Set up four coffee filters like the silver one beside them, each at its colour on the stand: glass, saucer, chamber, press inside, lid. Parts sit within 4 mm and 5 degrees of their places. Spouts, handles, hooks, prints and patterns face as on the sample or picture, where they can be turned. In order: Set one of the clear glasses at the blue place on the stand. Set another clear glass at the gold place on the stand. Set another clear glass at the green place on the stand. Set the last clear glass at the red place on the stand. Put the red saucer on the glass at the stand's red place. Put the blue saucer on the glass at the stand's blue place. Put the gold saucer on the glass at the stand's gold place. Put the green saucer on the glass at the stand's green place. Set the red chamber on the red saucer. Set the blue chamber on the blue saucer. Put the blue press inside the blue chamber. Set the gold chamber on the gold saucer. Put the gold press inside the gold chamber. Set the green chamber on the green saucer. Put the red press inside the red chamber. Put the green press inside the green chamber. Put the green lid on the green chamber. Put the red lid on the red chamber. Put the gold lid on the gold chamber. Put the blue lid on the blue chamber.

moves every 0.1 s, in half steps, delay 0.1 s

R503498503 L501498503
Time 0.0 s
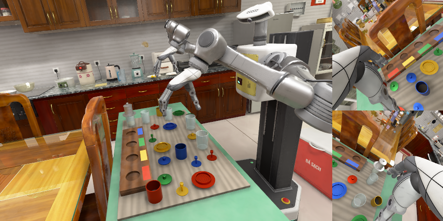C521 R499545515500600500400500490104t509490633i525612635m507613635r489613631e527513603 L508558401500600500599500510104t509510633i525388635m507387635r489387631e596548354

B500504501
B500515504
B500530508
B499543512
L505502487 B499553515
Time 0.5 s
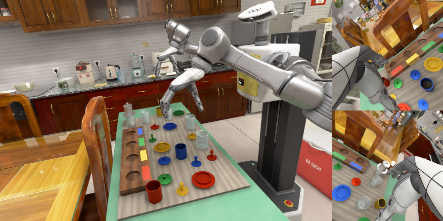C521 R499545507500600499401500489104t509490633i525612635m507613635r489613631e526513596 L510557392500600499599500511104t509510633i525388635m507387635r489387631e598548348

B499559517
R503498499 B499561517
B499557516
B500550514
B500540511
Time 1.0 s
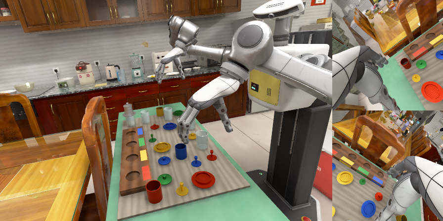C521 R504545466500600500401500483104t509490633i525612635m507613635r489613631e525513560 L522558352500600501598500517104t509510633i525388635m507387635r489387631e611548316

B500526507
B500511503
hold
hold
hold
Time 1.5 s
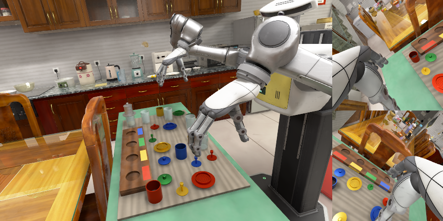C521 R505545456500600500402500481104t509490633i525612635m507613635r489613631e525513546 L525557343500600500598500519104t509510633i525388635m507387635r489387631e616548304

L504502493
hold
hold
hold
hold
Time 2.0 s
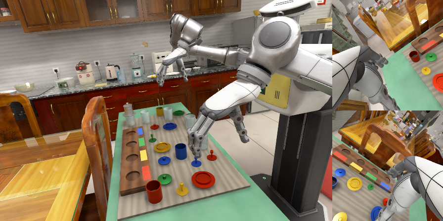C521 R505545455500600500402500481104t509490633i525612635m507613635r489613631e525513545 L525558342500600500598500519104t509510633i525388635m507387635r489387631e617548304

hold
hold
R502494501 L502494501
R501484503e498488499 L503484504e495488502
R503470504e498472499 L503468504e496472500
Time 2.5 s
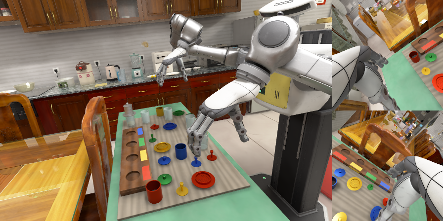C521 R505544455500600500402500481104t509490633i525612635m507613635r489613631e525513545 L525557342500600500598500519104t509510633i525388635m507387635r489387631e617548304

R503454504e500458500 L503452504e496458500
R503446504e501456498 L504444502e493454501
R501448503e499458497 L502448501e493458501
R501454503e499460497 L502454501e495460502
R501458503e498462499 L501458503e495462502
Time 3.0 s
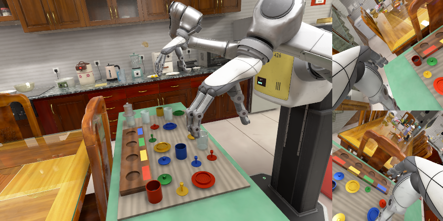C521 R505532456500600500402500481104t509490633i525612635m507613635r489613631e525502545 L525545342500600500598500519104t509510633i525388635m507387635r489387631e616538304

R503456504e498460499 L501456503e495460502
R504454502e498456499 L503454504e496456500
R504454502e498456499 L503452504e497456501
R503458504e498458499 L504456502e497458501
R501468503e497466501 L502466501e499466502
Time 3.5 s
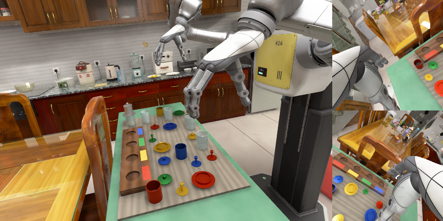C521 R505520456500600500402500481104t509490633i525612635m507613635r489613631e525491545 L525534342500600500598500519104t509510633i525388635m507387635r489387631e616526304

R501482503 L501482503e500482500
Le492496503
L503498504
hold
hold
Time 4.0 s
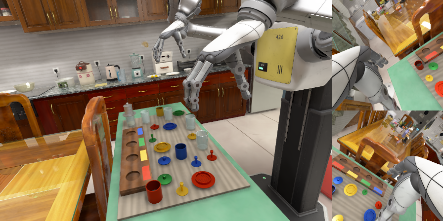C521 R505518455500600500402500481104t509490633i525612635m507613635r489613631e525486546 L525531342500600500598500519104t509510633i525388635m507387635r489387631e617521304

hold
E488503
E463509
E435516
E419520
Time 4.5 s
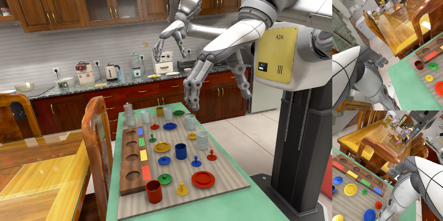C521 R505517456500600500402500481104t509490633i525612635m507613635r489613631e525486546 L525531342500600500598500519104t509510633i525388635m507387635r489387631e617521304

E426519
hold
hold
hold
hold
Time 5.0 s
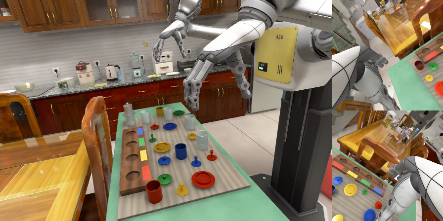C521 R505517456500600500402500481104t509490633i525612635m507613635r489613631e525486546 L525531342500600500598500519104t509510633i525388635m507387635r489387631e617521304

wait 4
Lr500504501
Lr499525499
Li501500500r499561478
Lr500562450
Lr502537445
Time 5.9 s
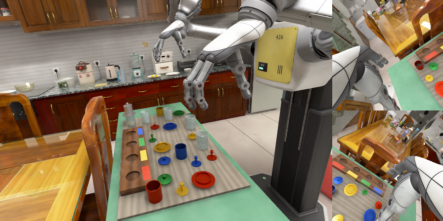C521 R505517456500600500402500481104t509490633i525612635m507613635r489613631e525486546 L525531342500600500598500519104t509510633i525388635m507387635r487419628e617521304

Lr502509464
hold
Lr500500496
hold
Rr500496501
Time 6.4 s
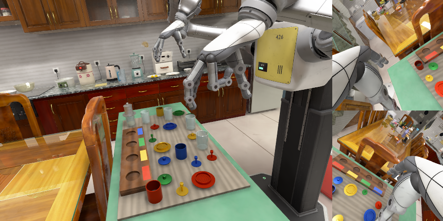C521 R505517456500600500402500481104t509490633i525612635m507613635r489613631e525486546 L525531342500600500598500519104t509510633i526388635m507387635r489456572e617521304

Rr499475498
Ri501500500r499439478
Rr500438450
Rr502463445
hold
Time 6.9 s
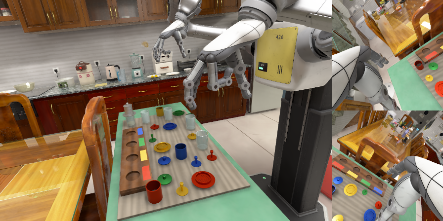C521 R505517456500600500402500481104t509490633i526612635m507613635r488546595e525486546 L525531342500600500598500519104t509510633i526388635m507387635r489456572e617521304

Rr501500487
Rr500500496
Rr500500498
R504500500498500498500
R511506495492500495500
R519512488485498490500e501512510
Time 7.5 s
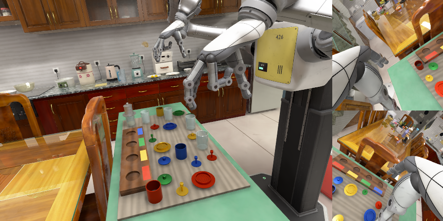C521 R505518455501600500402500481104t509490633i526612635m507613635r489544571e525486545 L525531342500600500598500519104t509510633i526388635m507387635r489456572e617521304

R526516481478498484500e501518512
R537518476472498477500e501524514
R545518468465500470500e502530522
R556516463457502464500e504536524 L502498502
R564508460452506455500e505540531
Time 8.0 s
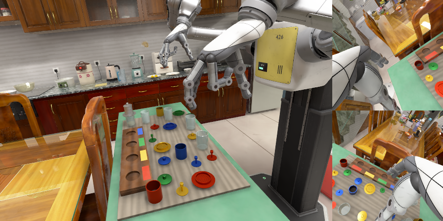C521 R513522448517596479403512479104t509490633i526612635m507613635r489544571e525491549 L525531342500600500598500519104t509510633i526388635m507387635r489456572e617521304

R570496459447508446500e507546533
R570480461442514438500e510552537
R568462465439518429500e514554540
R559442470436524419500e517558546
R544424480433530409500e524558545
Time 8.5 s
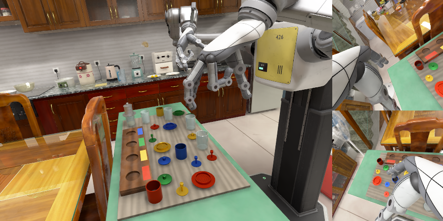C521 R532518435552558437416547474104t509490633i526612635m507613635r489544571e528501558 L525531342500600500598500519104t509510633i526388635m507387635r489456572e617521304

R517410494434534399500e525562549
R487404509435538391500e529564547
R451406527435542385500e534560546
R417420546436546377500e539564550
R387444567436550373500e542564546
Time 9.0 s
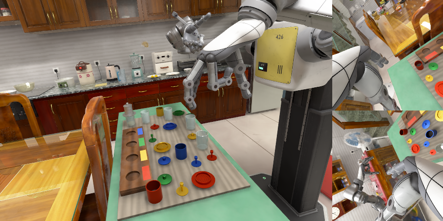C521 R533492433535465413468583454104t509490633i526612635m507613635r489544571e535514570 L525530342500600500598500519104t509510633i526388635m507387635r489456572e617521304

R360478588437554369500
R348518609439556371500
R346564627441560371500e552548543
R359608641442566374500
R382650651446572378500
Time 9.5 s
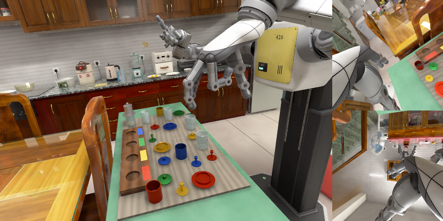C521 R492489459434443452520548415104t509490633i526612635m506613635r489544571e547526583 L525530342500600500598500519104t509510633i526388635m507387635r489456572e617521304

R417678661449578384500
R457696665455580391500
R497704665462584398500
R531690652465584404500e542514524
R543642611460574416500e525514513
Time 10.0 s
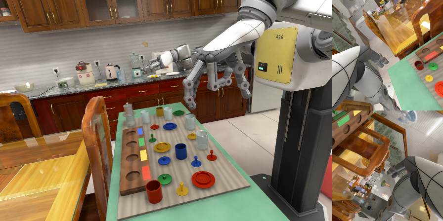C521 R473539502407529522478502403104t509490633i526612635m507613635r489544571e562532593 L525530342500600500598500519104t509510633i526388635m507387635r489456572e617521304

R537582556451560431500e506516501
R527536515446548442500e491520489
R522516496447540450500e489522487
R523508490454534457500e491520489
R525504488460530462500e491516489
